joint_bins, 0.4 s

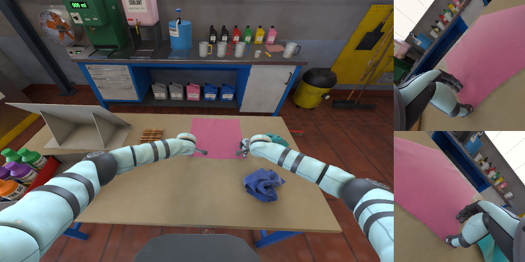R joints 39 44 -56 85 43 -63 76, 536 -234 870, 0 0 -100, 100 -4 0, 40, tips 13 13 105, 18 66 105, 3 66 105. L joints 57 19 -74 67 43 -68 92, 547 27 866, 0 0 -100, -100 4 0, 39, tips 13 -13 104, 17 -65 105, 3 -65 105. Torso joints 366. Base. Head 0 45. Camera 88 -1 1498, 69 0 -73, 0 -100 0

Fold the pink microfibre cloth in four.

128 127 128 127 127 129 128 41 129 145 124 128 117 126 128 121 127 127 126 127 124 126 131 127 81 128 126 128 128 130 128 128 131 128 128 128 128 128 128 128
